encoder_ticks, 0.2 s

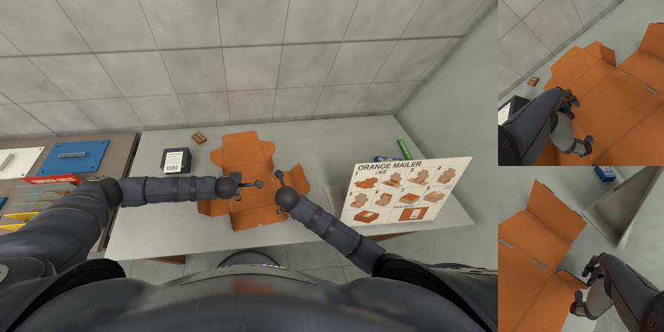R joints 7 25 -49 107 5 -105 127, 344 -158 45, -5 27 -96, 19 -94 -28, 18, tips 17 24 106, 17 70 108, 6 43 74, -10 40 66, -22 39 60. L joints 47 28 -94 104 15 -71 94, 428 38 80, -11 -10 -99, -99 -3 12, 43, tips 15 -7 119, 15 -87 120, 6 -44 74, -10 -40 66, -21 -39 60. Torso joints 849. Base. Head 0 58. Camera 119 0 766, 53 0 -85, 0 -100 0
2129,2337,1488,3268,2109,851,3498,18,17,24,106,17,70,108,6,43,74,-10,40,66,-22,39,60,2581,2371,984,3230,2220,1235,3118,43,15,-7,119,15,-87,120,6,-44,74,-10,-40,66,-21,-39,60,849,0,0,2048,2047,2707

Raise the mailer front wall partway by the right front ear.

2129,2337,1488,3269,2109,850,3498,18,17,24,106,16,70,108,6,43,75,-10,40,67,-21,40,59,2598,2370,948,3204,2204,1316,3055,43,15,-7,119,15,-87,121,6,-43,74,-10,-40,66,-21,-39,60,849,0,0,2048,2047,2707
